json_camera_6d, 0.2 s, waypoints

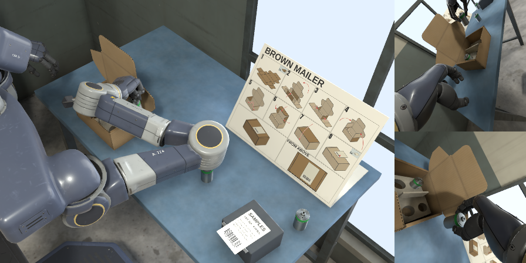R -181 -81 1260, 36 46 81, 11 -88 45, 27, tips 16 25 124, 25 67 125, 7 66 125, -10 43 56, -22 42 51. L -500 -192 1431, 20 53 82, -98 3 21, 45, tips 15 -17 125, 24 -77 125, 6 -77 126, -10 -40 66, -21 -39 60. Base. Camera 1864, 0 -67 -75
{"right": {"position": [-0.181, -0.081, 1.260], "rotation": [-0.925, 0.078, 0.372, 0.107, -0.885, 0.454], "gripper": 0.027, "thumb": [0.016, 0.025, 0.124], "index": [0.025, 0.067, 0.125], "middle": [0.007, 0.066, 0.125], "ring": [-0.010, 0.043, 0.056], "little": [-0.022, 0.042, 0.051]}, "left": {"position": [-0.500, -0.192, 1.431], "rotation": [-0.091, 0.846, -0.526, -0.976, 0.028, 0.214], "gripper": 0.045, "thumb": [0.015, -0.017, 0.125], "index": [0.024, -0.077, 0.125], "middle": [0.006, -0.077, 0.126], "ring": [-0.010, -0.040, 0.066], "little": [-0.021, -0.039, 0.060]}, "base": [0.000, 0.000, 0.000]}

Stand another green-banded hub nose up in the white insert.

{"right": {"position": [-0.216, -0.093, 1.297], "rotation": [-0.931, 0.138, 0.337, 0.027, -0.896, 0.442], "gripper": 0.012, "thumb": [0.020, 0.063, 0.108], "index": [0.020, 0.046, 0.118], "middle": [0.006, 0.048, 0.117], "ring": [-0.010, 0.044, 0.055], "little": [-0.021, 0.042, 0.051]}, "left": {"position": [-0.501, -0.192, 1.431], "rotation": [-0.091, 0.846, -0.526, -0.976, 0.029, 0.215], "gripper": 0.046, "thumb": [0.015, -0.017, 0.125], "index": [0.024, -0.077, 0.125], "middle": [0.006, -0.077, 0.126], "ring": [-0.010, -0.040, 0.066], "little": [-0.021, -0.039, 0.059]}, "base": [0.000, 0.000, 0.000]}
